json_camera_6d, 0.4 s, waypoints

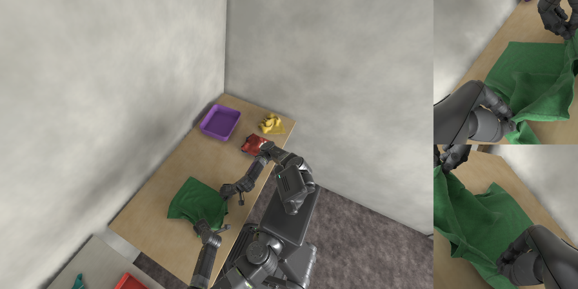R 54 330 1364, 0 60 80, -99 -11 8, 0, tips 14 42 124, 22 49 125, 4 51 125, -13 47 121, -28 49 109. L -66 470 1240, -2 58 81, 51 70 -50, 0, tips 16 -38 126, 22 -52 126, 6 -51 127, -13 -47 122, -27 -49 109. Base. Camera 1383, 0 -60 -80
{"right": {"position": [0.054, 0.330, 1.364], "rotation": [-0.132, 0.790, -0.598, -0.991, -0.107, 0.076], "gripper": 0.000, "thumb": [0.014, 0.042, 0.124], "index": [0.022, 0.049, 0.125], "middle": [0.004, 0.051, 0.125], "ring": [-0.013, 0.047, 0.121], "little": [-0.028, 0.049, 0.109]}, "left": {"position": [-0.066, 0.470, 1.240], "rotation": [0.861, -0.404, 0.308, 0.508, 0.705, -0.496], "gripper": 0.000, "thumb": [0.016, -0.038, 0.126], "index": [0.022, -0.052, 0.126], "middle": [0.006, -0.051, 0.127], "ring": [-0.013, -0.047, 0.122], "little": [-0.027, -0.049, 0.109]}, "base": [0.000, 0.000, 0.000]}

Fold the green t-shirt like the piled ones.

{"right": {"position": [0.036, 0.295, 1.349], "rotation": [-0.128, 0.789, -0.601, -0.992, -0.108, 0.069], "gripper": 0.000, "thumb": [0.019, 0.075, 0.108], "index": [0.019, 0.031, 0.117], "middle": [0.005, 0.041, 0.120], "ring": [-0.013, 0.047, 0.122], "little": [-0.028, 0.050, 0.109]}, "left": {"position": [-0.084, 0.446, 1.229], "rotation": [0.854, -0.416, 0.314, 0.518, 0.735, -0.436], "gripper": 0.000, "thumb": [0.019, -0.075, 0.107], "index": [0.019, -0.031, 0.116], "middle": [0.005, -0.039, 0.120], "ring": [-0.013, -0.048, 0.122], "little": [-0.027, -0.049, 0.109]}, "base": [0.000, 0.000, 0.000]}
